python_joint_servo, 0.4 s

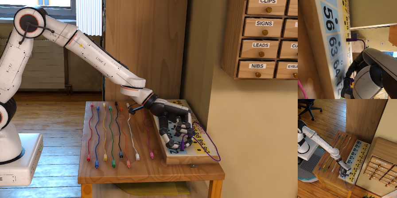R joints 0 18 111 -101 25 44, 728 -127 825, 21 -69 -70, 96 29 0, 0, tips 24 53 154, 26 81 157, 9 64 89, -14 61 79, -31 59 72. Torso joints 332. Base. Camera 454 -1250 1438, 12 93 -35, 99 -11 5
arm.servo_j([0.007, 0.307, 1.934, -1.762, 0.441, 0.773])
arm.gripper.move(0.000)
arm.move_thumb(0.024, 0.053, 0.154)
arm.move_index(0.026, 0.081, 0.157)
arm.move_middle(0.009, 0.064, 0.089)
arm.move_ring(-0.014, 0.061, 0.079)
arm.move_little(-0.031, 0.059, 0.072)
torso.move(0.332)
base.move(0.000, 0.000, 0.000)

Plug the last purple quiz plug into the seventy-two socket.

arm.servo_j([0.007, 0.300, 1.929, -1.736, 0.442, 0.744])
arm.gripper.move(0.002)
arm.move_thumb(0.025, 0.051, 0.154)
arm.move_index(0.025, 0.084, 0.157)
